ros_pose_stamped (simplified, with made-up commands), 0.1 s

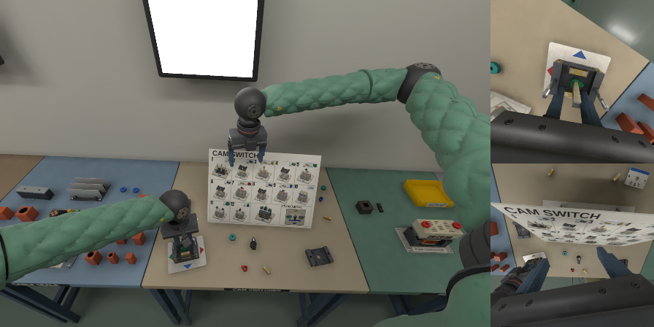R 649 -298 1172, 0 0 -100, -50 -87 0, 90. L 669 -31 940, 0 0 -100, 49 87 -1, 29. Base. Camera 274 112 1681, 49 -54 -69, -70 -71 5
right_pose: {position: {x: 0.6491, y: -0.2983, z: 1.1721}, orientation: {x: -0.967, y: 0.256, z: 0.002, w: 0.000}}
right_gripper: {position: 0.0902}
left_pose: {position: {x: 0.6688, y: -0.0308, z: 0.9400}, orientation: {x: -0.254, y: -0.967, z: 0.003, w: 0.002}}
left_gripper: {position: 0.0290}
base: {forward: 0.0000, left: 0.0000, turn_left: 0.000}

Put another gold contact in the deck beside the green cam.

right_pose: {position: {x: 0.6492, y: -0.2982, z: 1.1721}, orientation: {x: -0.967, y: 0.256, z: 0.001, w: 0.000}}
left_pose: {position: {x: 0.6690, y: -0.0308, z: 0.9370}, orientation: {x: -0.254, y: -0.967, z: 0.003, w: 0.001}}
left_gripper: {position: 0.0241}
